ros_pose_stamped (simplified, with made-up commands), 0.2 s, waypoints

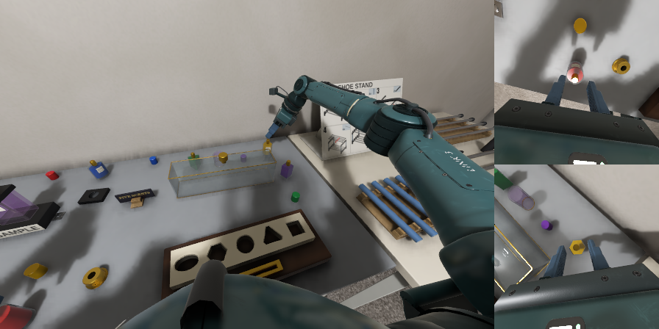R 685 -219 113, 25 41 -88, 87 -50 1, 42. L 239 421 104, 0 0 -100, 18 -98 0, 41. Base. Camera 112 -15 459, 74 -14 -66, -18 -98 0
right_pose: {position: {x: 0.6854, y: -0.2187, z: 0.1129}, orientation: {x: -0.838, y: -0.486, z: -0.217, w: 0.121}}
right_gripper: {position: 0.0418}
left_pose: {position: {x: 0.2388, y: 0.4205, z: 0.1042}, orientation: {x: 0.996, y: 0.091, z: 0.001, w: 0.002}}
left_gripper: {position: 0.0411}
base: {forward: 0.0000, left: 0.0000, turn_left: 0.000}

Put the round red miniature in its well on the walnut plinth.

right_pose: {position: {x: 0.6854, y: -0.2187, z: 0.1128}, orientation: {x: -0.838, y: -0.486, z: -0.217, w: 0.121}}
left_pose: {position: {x: 0.2368, y: 0.4209, z: 0.0992}, orientation: {x: 0.996, y: 0.091, z: 0.001, w: 0.002}}
left_gripper: {position: 0.0281}
